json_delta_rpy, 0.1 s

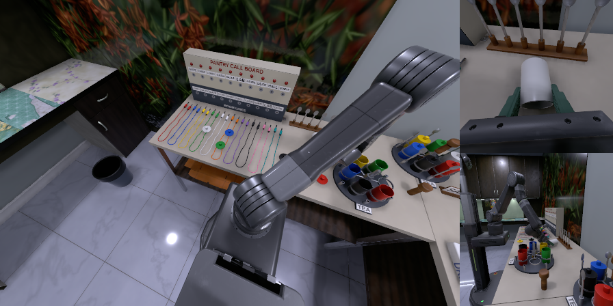R 575 -242 24, 74 23 -63, 30 -95 0, 51. Base. Camera -102 24 699, 53 21 -82, 37 -93 0

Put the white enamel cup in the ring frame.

{"arm": {"position": {"x": 0.0, "y": -0.3, "z": 10.0}, "rotation": {"roll": -0.1, "pitch": 0.5, "yaw": 0.0}, "grip": 0.37}}
